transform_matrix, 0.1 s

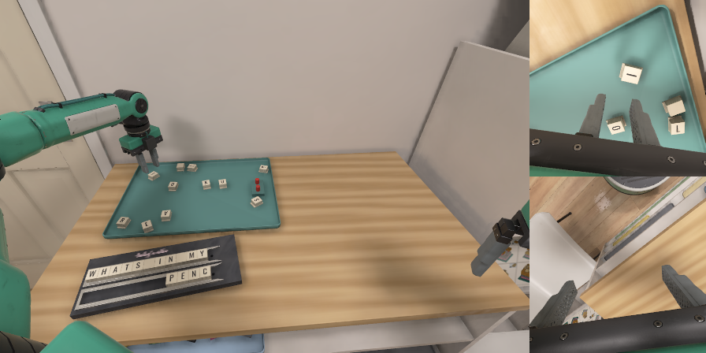R 454 -211 231, 0 0 -100, 0 100 0, 110. L 593 661 73, -1 -1 -100, 99 -10 -1, 32. Base. Head 25 38. Camera 133 38 556, 72 33 -61, 42 -91 0
right matrix: -1.000 0.000 -0.001 0.454 0.000 1.000 -0.001 -0.211 0.001 -0.001 -1.000 0.231; gripper: 0.110
left matrix: 0.104 0.995 -0.007 0.593 0.995 -0.104 -0.007 0.661 -0.008 -0.007 -1.000 0.073; gripper: 0.032
base: 0.000 0.000 0.000
head: 0.435 0.655

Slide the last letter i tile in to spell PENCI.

right matrix: -1.000 0.000 -0.001 0.454 0.000 1.000 0.000 -0.211 0.001 0.000 -1.000 0.231
left matrix: 0.155 0.988 0.002 0.609 0.988 -0.155 0.000 0.685 0.000 0.002 -1.000 0.069
head: 0.433 0.655
